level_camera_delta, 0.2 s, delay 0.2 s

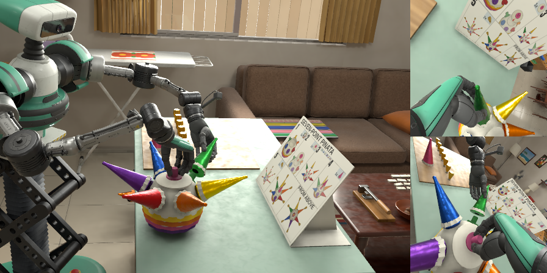R -51 613 1235, 1 100 1, 67 -1 74, 14, tips 15 31 125, 21 60 126, 4 60 126, -13 54 121, -28 56 109. L 50 620 1389, 1 26 -97, -53 -82 -23, 25, tips 16 -25 124, 21 -64 125, 4 -67 126, -13 -58 121, -27 -60 109. Base. Camera 801, 3 37 93, 100 -7 0

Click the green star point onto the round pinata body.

R500500500500500500486t500520494i499486495m501493497r500501500l500501500 L503503489503508503485t501480494i500512496m501508497r500502499l500500500 B500500500
